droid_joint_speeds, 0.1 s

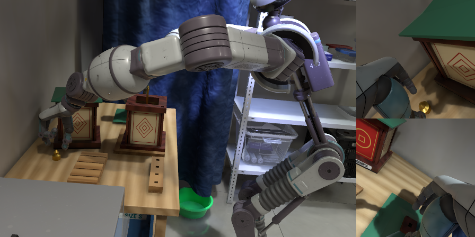R joints 119 33 -101 115 50 -64 72, 693 40 893, -1 0 -100, 93 36 -1, 52, tips 22 21 153, 30 94 155, 6 94 154. L joints -28 112 32 95 73 -31 42, 760 543 864, -1 0 -100, -100 -7 1, 26, tips 22 -26 153, 22 -91 154, 8 -54 93. Torso joints 406. Base. Camera 80 1474 1410, 25 -90 -35, -95 -30 10

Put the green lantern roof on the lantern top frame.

[0.00, 0.00, 0.00, 0.00, 0.00, 0.00, 0.00, 0.56, 0.000, 0.000, 0.000, 0.000, 0.000, 0.000, 0.000, 0.000, 0.000, 0.00, 0.00, 0.00, 0.00, 0.00, 0.00, 0.00, 0.78, 0.000, 0.000, 0.000, 0.000, 0.000, 0.000, 0.000, 0.000, 0.000, 0.000, 0.000, 0.000, 0.00]
